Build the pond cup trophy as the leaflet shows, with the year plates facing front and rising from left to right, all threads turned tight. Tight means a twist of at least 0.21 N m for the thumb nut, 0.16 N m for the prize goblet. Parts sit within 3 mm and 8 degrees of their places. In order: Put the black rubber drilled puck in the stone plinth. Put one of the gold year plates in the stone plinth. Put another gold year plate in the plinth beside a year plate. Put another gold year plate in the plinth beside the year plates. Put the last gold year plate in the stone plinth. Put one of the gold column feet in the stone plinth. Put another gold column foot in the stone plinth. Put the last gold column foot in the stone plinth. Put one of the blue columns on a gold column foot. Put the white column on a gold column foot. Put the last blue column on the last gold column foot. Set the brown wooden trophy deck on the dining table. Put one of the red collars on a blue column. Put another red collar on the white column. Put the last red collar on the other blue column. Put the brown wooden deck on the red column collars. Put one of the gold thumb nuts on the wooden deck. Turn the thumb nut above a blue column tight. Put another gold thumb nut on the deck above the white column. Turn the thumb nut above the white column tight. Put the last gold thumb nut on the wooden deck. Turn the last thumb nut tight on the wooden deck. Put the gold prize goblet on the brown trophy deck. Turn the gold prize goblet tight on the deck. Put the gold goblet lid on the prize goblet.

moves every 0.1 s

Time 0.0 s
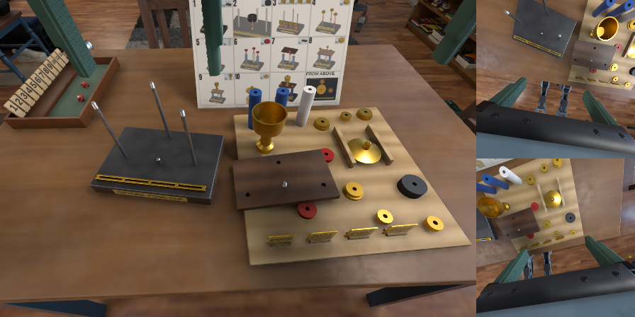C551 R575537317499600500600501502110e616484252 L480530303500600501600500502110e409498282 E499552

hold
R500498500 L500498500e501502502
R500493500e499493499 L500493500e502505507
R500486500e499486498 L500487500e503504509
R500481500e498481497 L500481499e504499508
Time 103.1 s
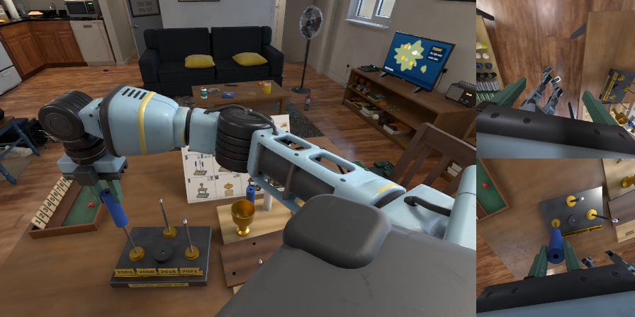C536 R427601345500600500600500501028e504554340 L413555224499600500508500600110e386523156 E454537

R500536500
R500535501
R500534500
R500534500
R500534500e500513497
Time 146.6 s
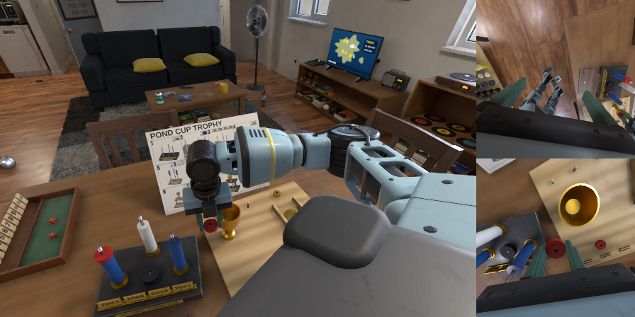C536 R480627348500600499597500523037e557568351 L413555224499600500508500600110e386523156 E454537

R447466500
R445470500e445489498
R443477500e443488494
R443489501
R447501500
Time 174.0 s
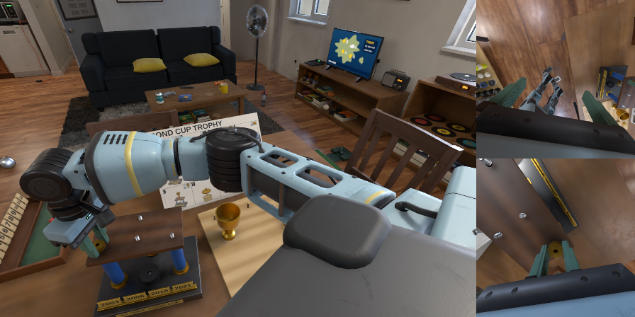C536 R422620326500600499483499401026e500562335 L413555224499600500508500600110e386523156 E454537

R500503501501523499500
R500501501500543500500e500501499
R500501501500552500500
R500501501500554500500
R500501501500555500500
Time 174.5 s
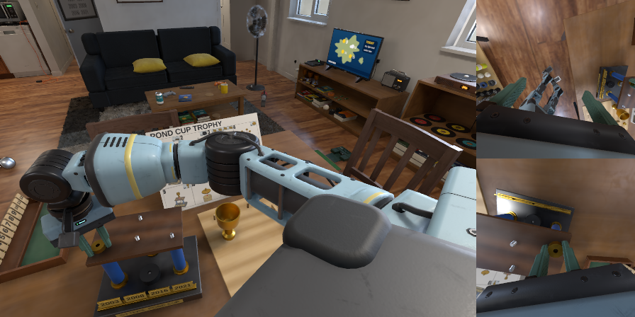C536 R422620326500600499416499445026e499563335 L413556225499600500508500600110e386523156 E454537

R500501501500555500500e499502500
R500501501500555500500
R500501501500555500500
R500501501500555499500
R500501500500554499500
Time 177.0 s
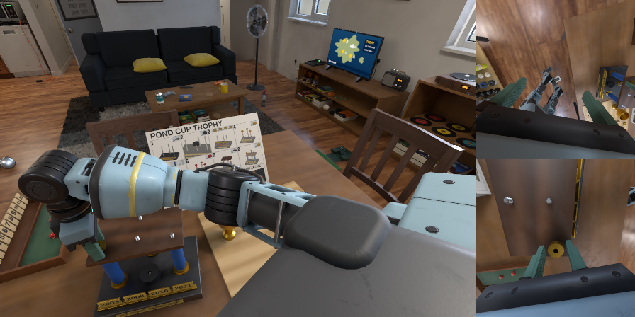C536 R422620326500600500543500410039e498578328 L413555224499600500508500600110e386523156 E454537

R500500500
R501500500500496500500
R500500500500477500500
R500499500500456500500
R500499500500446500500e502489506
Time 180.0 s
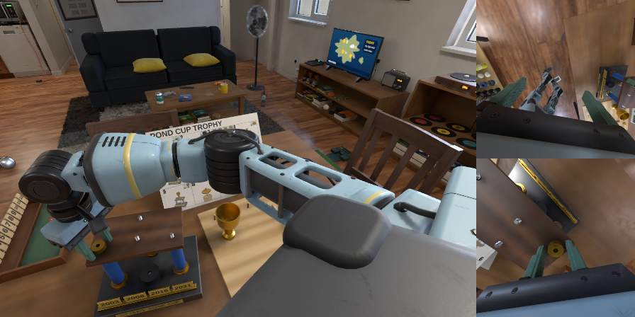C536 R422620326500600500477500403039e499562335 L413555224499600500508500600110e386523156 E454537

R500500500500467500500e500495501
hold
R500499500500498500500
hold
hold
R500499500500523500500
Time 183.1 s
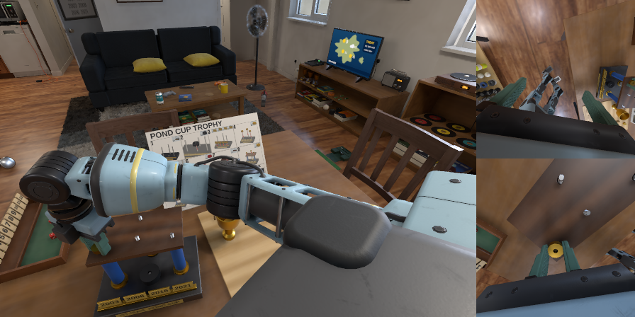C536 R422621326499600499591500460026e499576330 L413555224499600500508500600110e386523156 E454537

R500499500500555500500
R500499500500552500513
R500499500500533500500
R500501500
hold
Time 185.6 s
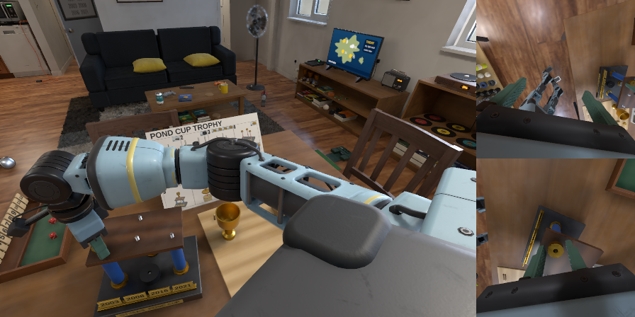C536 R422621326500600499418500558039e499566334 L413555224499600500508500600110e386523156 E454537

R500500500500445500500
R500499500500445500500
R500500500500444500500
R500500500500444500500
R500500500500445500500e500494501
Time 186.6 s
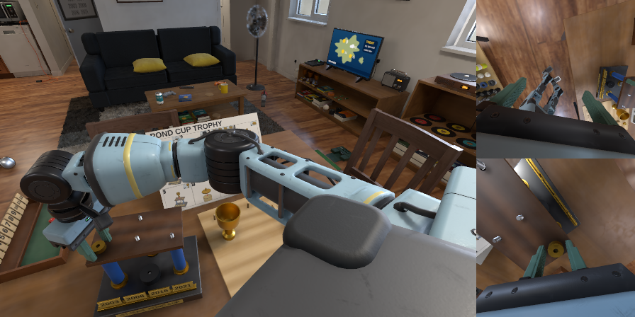C536 R422621326500600500486500401035e499562335 L413555224499600500508500600110e386523156 E454537

R500500500500488500500
hold
hold
hold
R500500500500523500500e500498500
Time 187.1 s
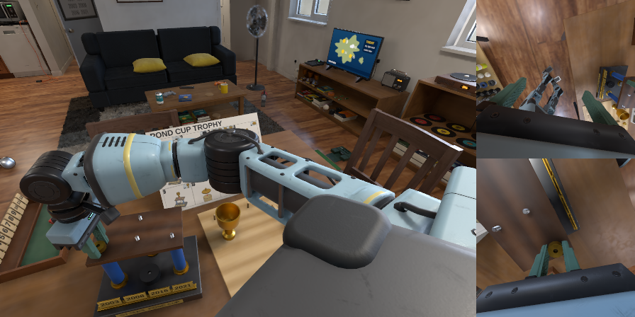C536 R422621326500600499493500400026e499562335 L413555224499600500508500600110e386523156 E454537

R500500500500547500500
R500500500500555500500
R500500500500555500500
R500500500500556500500e500501500
R500500500500556500500
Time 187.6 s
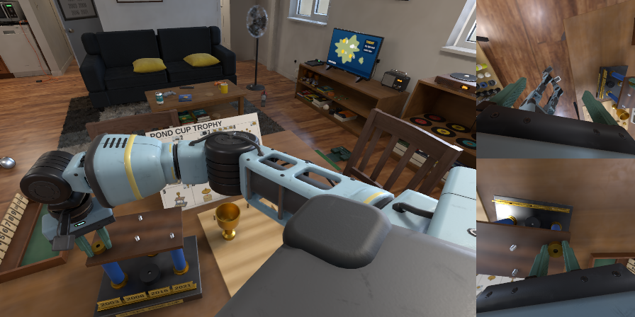C536 R422621326500600499411500454026e499563335 L413556224499600500508500600110e386523156 E454537

R500500500500556500500
R500500500500556500500
R500500500500555500500
R500500500500555500500e500502500
R500500500500556500500
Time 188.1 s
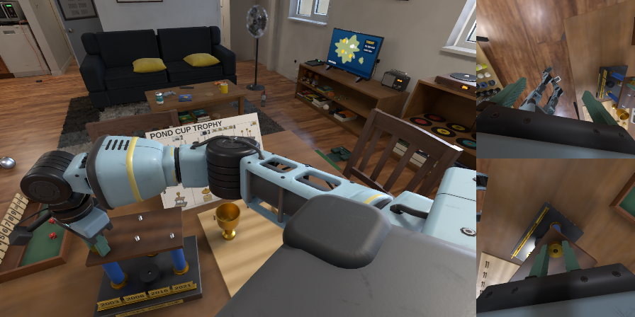C536 R422621326500600499415500553026e499566334 L413555224499600500508500600110e386523156 E454537

R500500500500556500500
R500500500500556500500
R500500500500556500500e499503499
R500500500500556500500
R500500500500555500500
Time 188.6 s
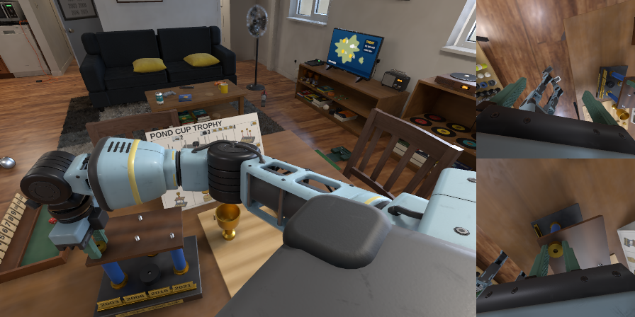C536 R422621326499600499502501600026e499568334 L413555224499600500508500600110e386523156 E454537

R500500500500555500500
R500500500500556500500
R500500500500556500500e499504498
R500500500500556500500
R500500500500556500500
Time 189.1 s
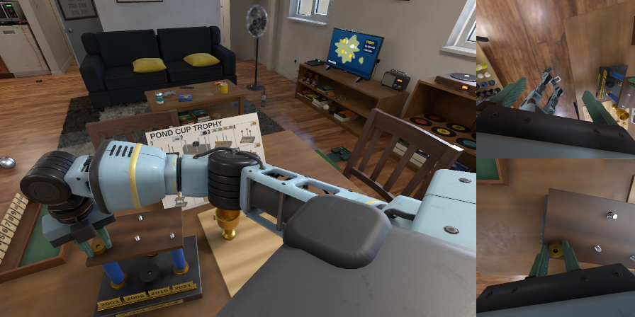C536 R422621326499600500587501549026e499571332 L413555224499600500508500600110e386523156 E454537

R500500500500556500500
R500500500500555500500e499505497
R500500500500555500500
R500500500500556500500
R500500500500556500500
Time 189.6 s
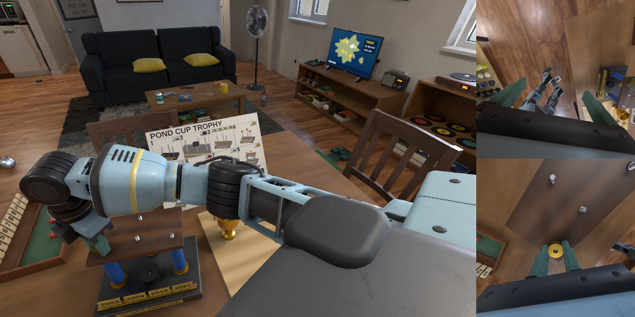C536 R422621326500600500586500450026e499575330 L413556224499600500508500600110e386523156 E454537

R500500500500556500500e499506496
R499500500500552500513
R499500500500532500500
R499499500500512500500
hold
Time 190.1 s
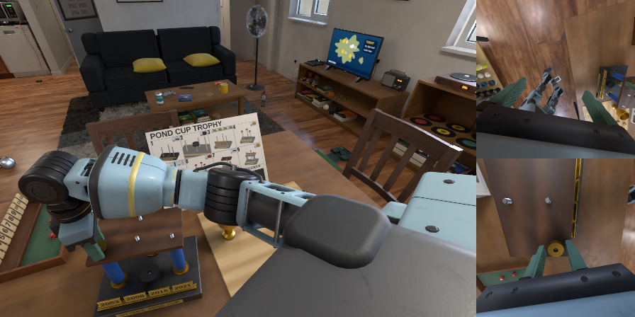C536 R422621326500600500542500409039e498578329 L413556225499600500508500600110e386523156 E454537

R501500500500496500500
R501501500500477500500
R500501500500456500500
R500500500500446500500e501491506
R500499500500444500500
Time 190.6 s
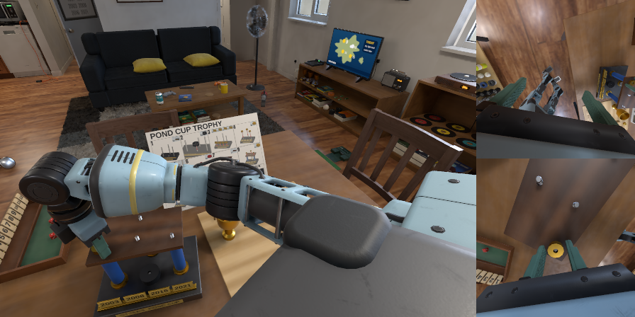C536 R422621326500600500588500453039e499576330 L413556224499600500508500600110e386523156 E454537

R500499500500444500500
R500500500499445500500
R500500500499445500500e501491504
R500500500500444500500
R500499500500444500500
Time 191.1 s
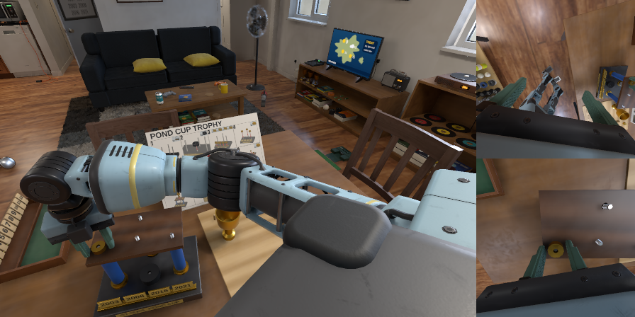C536 R422621326499600500585501553039e499572332 L413556224499600500508500600110e386523156 E454537

R500500500500445500500
R500500500500445500500
R500500500500444500500e500492503
R500500500500444500500
R500500501500445500500
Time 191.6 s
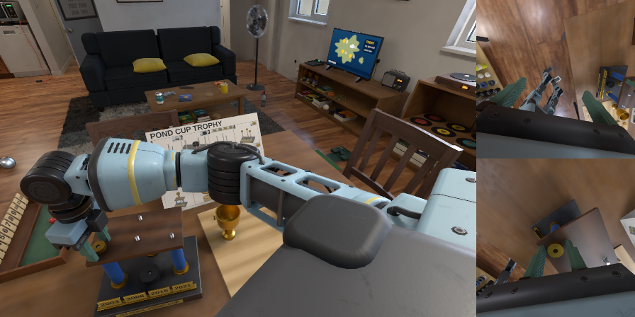C536 R422621326500600499509501600039e499568333 L413556224499600500508500600110e386523156 E454537

R500500500500445500500
R500499500500445500500
R500500500500444500500e499492502
R500500500500444500500
R500500500500445500500
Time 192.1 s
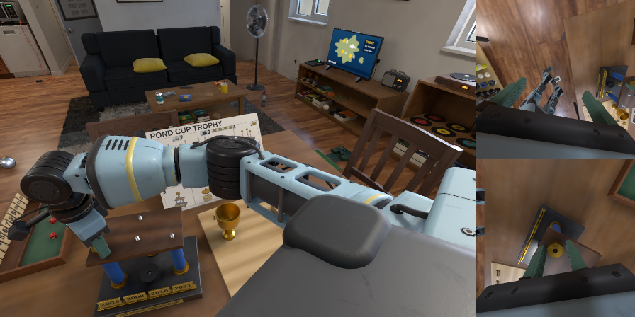C536 R422621326500600499413500550039e499565334 L413555224499600500508500600110e386523156 E454537

R500500500500445500500
R500500500500444500500
R500500500500444500500e500494501
R500500500500445500500
R500500500500445500500
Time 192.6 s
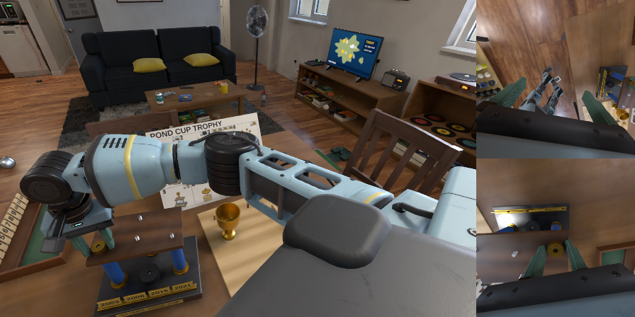C536 R422621326500600499413500451039e499563335 L413556225499600500508500600110e386523156 E454537

R500501500500444500500
R500500500500444500500
R500499500500444500500e500494502
R500500500499448500476
R500500500499468500500
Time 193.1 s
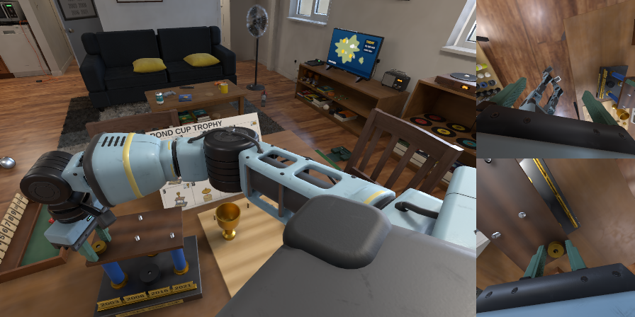C536 R422621326500600499492499400031e499562335 L413555224499600500508500600110e386523156 E454537

R500499500500488500500
hold
hold
hold
R500500500500524500500
R500500500500547500500
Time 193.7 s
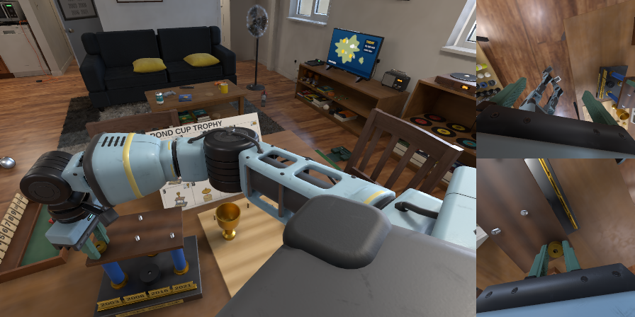C536 R422621326500600499493499400027e499562335 L413555224499600500508500600110e386523156 E454537

R500500500500555500500e500501500
R500500500501555500500
R500500500501555500500
R500500500500556500500
R500500500500556500500
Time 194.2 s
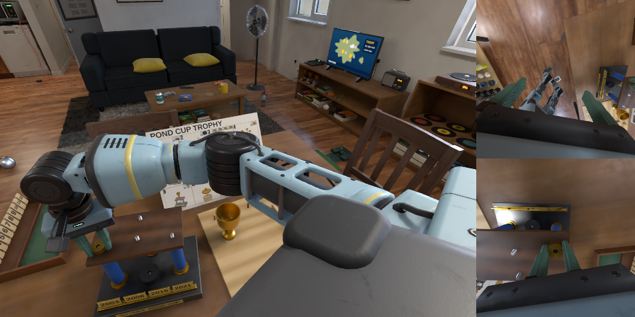C536 R422621326500600499407500464026e499564335 L413555224499600500508500600110e386523156 E454537

R500500500500555500500e500501499
R500500500500555500500
R500500500500556500500
R500500500500556500500
R500500500500556500500
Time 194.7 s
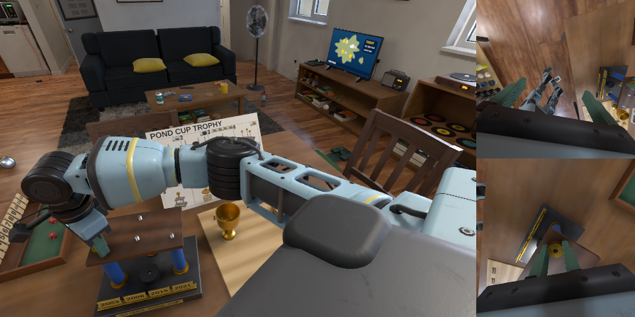C536 R422621326500600499421500562026e499566334 L413556225499600500508500600110e386523156 E454537

R500500500500556499500e499502499
R500500500500555499500
R500500500500555500500
R500500500500556500500
R500500500500556500500
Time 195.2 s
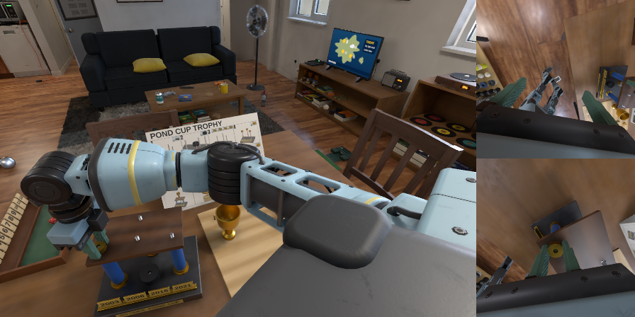C536 R422621326500600499513501599026e499569333 L413555224499600500508500600110e386523156 E454537

R500500500500556500500e499503499
R500500500500556500500
R500500500500555500500
R500500500500555500500
R500500500500556500500
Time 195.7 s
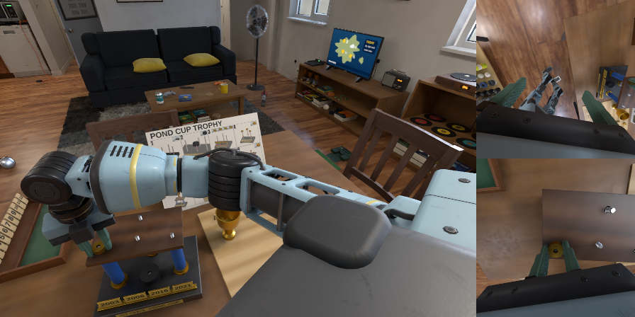C536 R422621326499600499592501540026e499572332 L413555224499600500508500600110e386523156 E454537

R500500500500556500500e499505497
R500500500500556500500
R500500500500555500500
R500500500500555500500
R500500500500556500500e498506496
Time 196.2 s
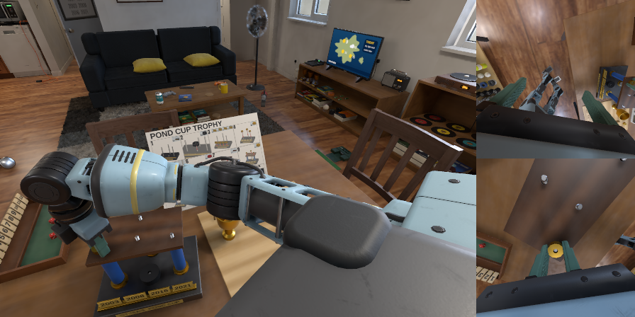C536 R422621326499600500581500441026e499576330 L413555224499600500508500600110e386523156 E454537

R500500500500552500513
R500500500500533500500
hold
R500500500
R500500500500496500500
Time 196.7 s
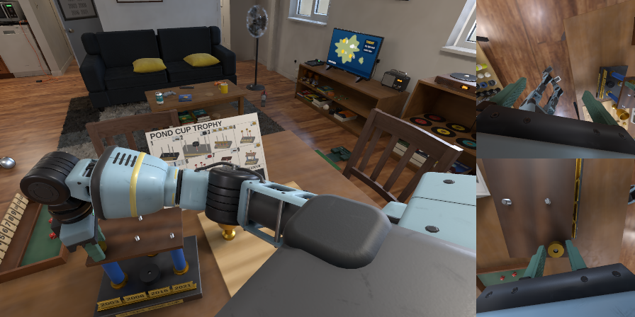C536 R422621326499600500543500410039e499578329 L413556224499600500508500600110e386523156 E454537

R500500500500478500500
R500500500500458500500
R500500500500448500500e501490506
R500500500500447500500
R500499500500447500500
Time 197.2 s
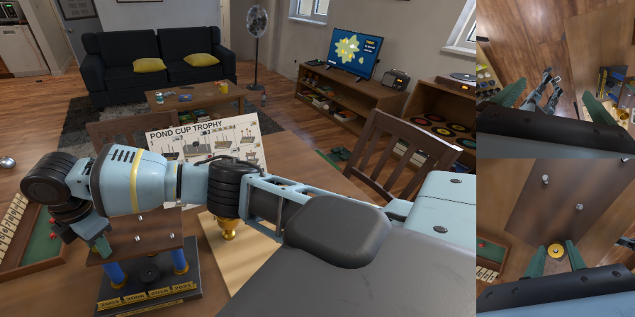C536 R422621326499600500592500460039e499575331 L413556224499600500508500600110e386523156 E454537

R500500500500447500500
R500500500500447500500
R500500500500447500500e500491504
R500499500500447500500
R500499500500446499500
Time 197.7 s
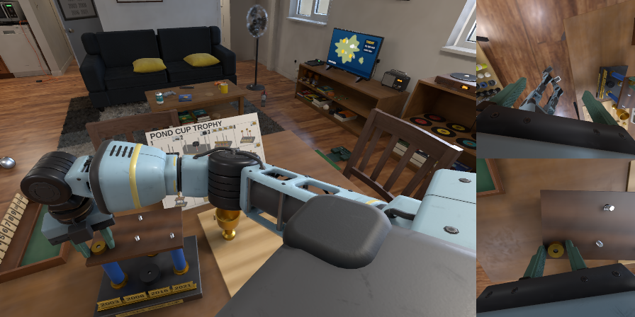C536 R422621326499600500584501554039e499571333 L413555224499600500508500600110e386523156 E454537

R500501500500446499500
R499500500500447500500
R500500500499447500500
R501500500499447500500e501492503
R501500501500447500500
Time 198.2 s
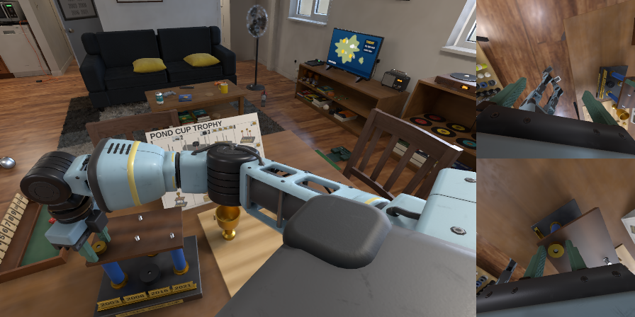C536 R422621326500600499500501600039e499568333 L413555224499600500508500600110e386523156 E454537

R500499501500447500500
R500500500500447500500
R500500499500447500500
R500500500500447500500e500494502
R500500500500446500500
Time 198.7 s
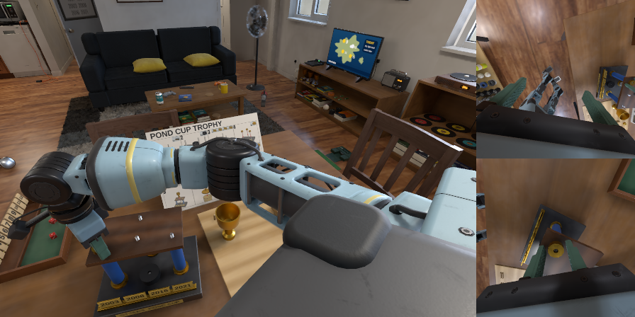C536 R422621326500600499422501563039e499566334 L413556224499600500508500600110e386523156 E454537

R500500500500446500500
R500500500500447500500
R500500500500447500500
R500500500500447500500e500494502
R500500500499447500500
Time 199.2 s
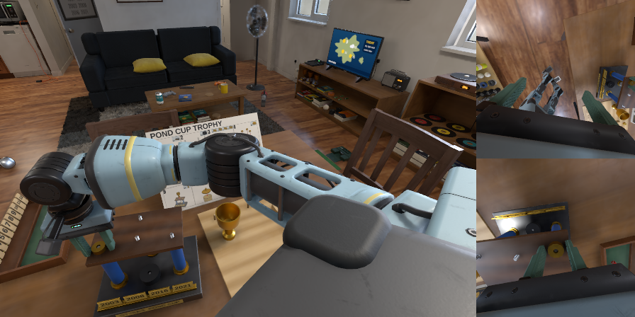C536 R422621326500600500409500460039e499563335 L413555224499600500508500600110e386523156 E454537

R499499500499450500476
R500500500500469500500
R500500500500489500500
R500500500500498500500
hold
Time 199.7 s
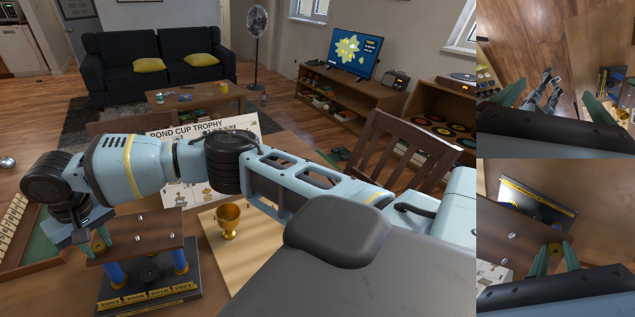C536 R422621326500600499438500422028e499563335 L413555224499600500508500600110e386523156 E454537

hold
R500500500500522500500
R500500500500543500500e501501500
R500500500500551500500
R500500500500552500500
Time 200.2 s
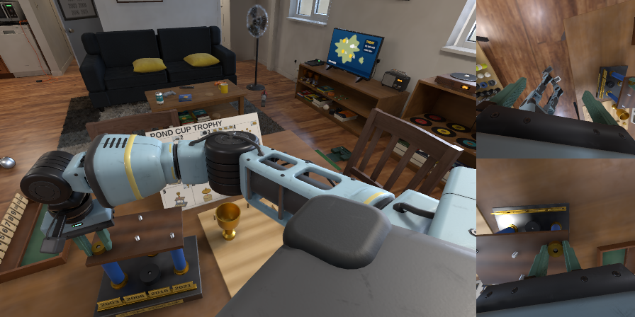C536 R422621326500600499408500461028e499563335 L413555224499600500508500600110e386523156 E454537

R500500500501553500500
R500500500501552500500e500502499
R500500500500552500500
R500500500500552500500
R500500500500552500500
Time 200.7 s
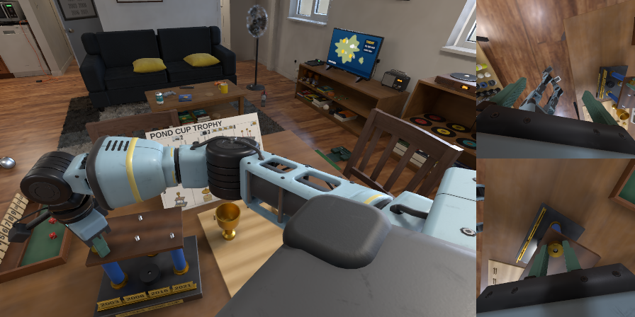C536 R422621326500600500422500562028e499566334 L413555224499600500508500600110e386523156 E454537

R500500500500550500500e500502500
R500500500500538500500
R500500500500525500500
R500500500500518500500
R500500500500517500500
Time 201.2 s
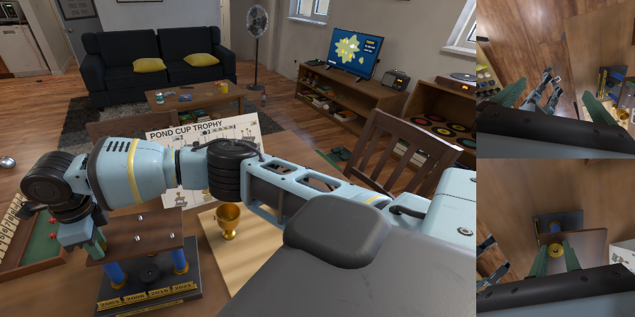C536 R422621326500600499468501595028e499567334 L413555224499600500508500600110e386523156 E454537

R500500500500517500500
R500500500500520500500
R500500500500532500500
R500500500500544500500
R500500500500550500500e500502499
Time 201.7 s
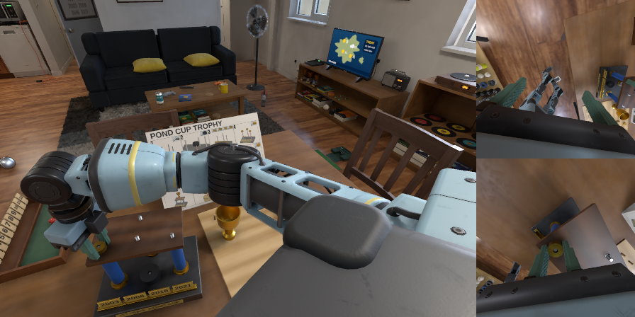C536 R422621326500600499527501596028e499569333 L413555224499600500508500600110e386523156 E454537

R500500500500551500500
R500500500500545500500
R500500500500537500500
R500500500500526500500
R500500500500516500500
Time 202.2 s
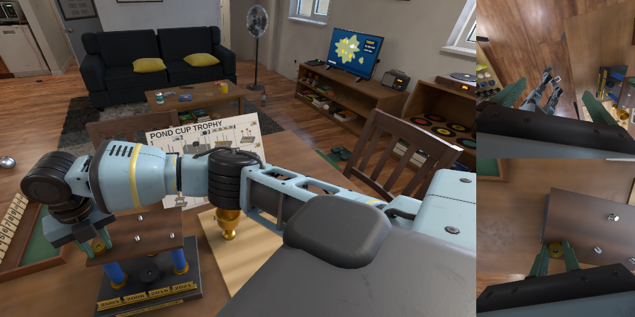C536 R422621326500600499581501558026e499571332 L413555224499600500508500600110e386523156 E454537

R500500501500512500500
R500500501500511500500
R500500501500511500500
R500500500500512500500
R500500500500497500500
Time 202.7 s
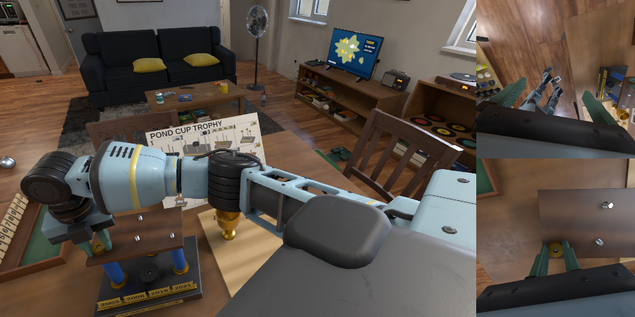C536 R422621326500600499591501542026e499572332 L413555224499600500508500600110e386523156 E454537

hold
hold
hold
hold
R500500501500507500500
R500500501500514500500
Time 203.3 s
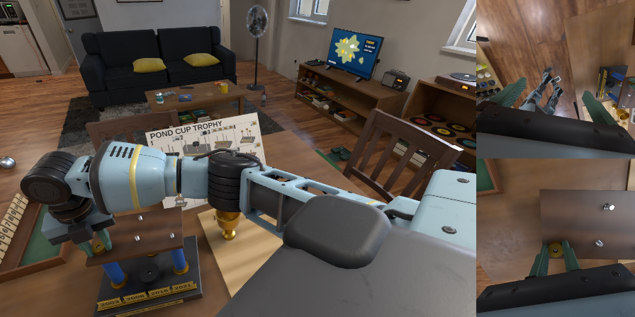C536 R422621326500600499590501543026e499572332 L413555224499600500508500600110e386523156 E454537

R500500501500511500500
R500500501500505500500
hold
hold
R500501501500504500500
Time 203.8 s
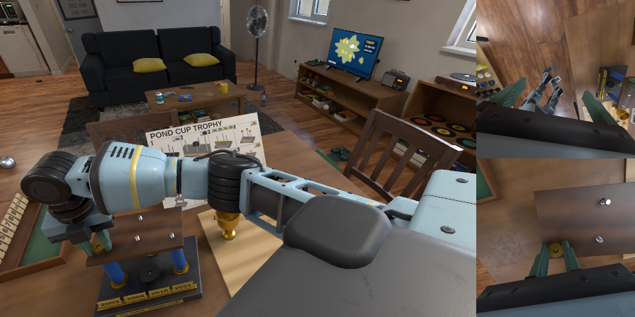C536 R422621326500600499593501536026e499573332 L413555224499600500508500600110e386523156 E454537

R500501501501507500500
hold
R500501501500503500500
hold
hold
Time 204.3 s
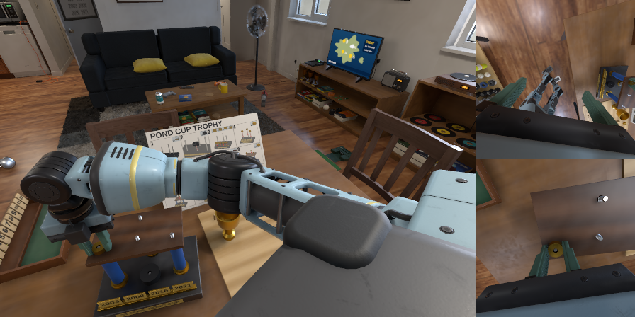C536 R422621326500600499595501531026e499573332 L413555224499600500508500600110e386523156 E454537

R500501501500501500515
hold
R500500500
hold
R500494499
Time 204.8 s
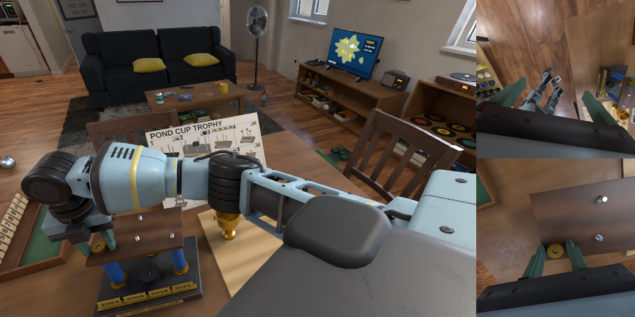C536 R422621326500600499595500530041e499573332 L413555224499600500508500600110e386523156 E454537

R500484499
R508474506500494500500
R523470517500485500500
R538473528500476500508e535486528
R547480535500470500500
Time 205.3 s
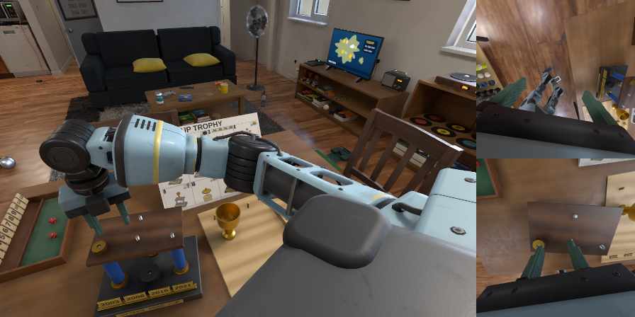C536 R434608334499600500584501554049e507568339 L413555224499600500508500600110e386523156 E454537

R552490538500466499500
R553500538500465499500
R551508537499465499500
R550516536499465499500
R549523536500465500500
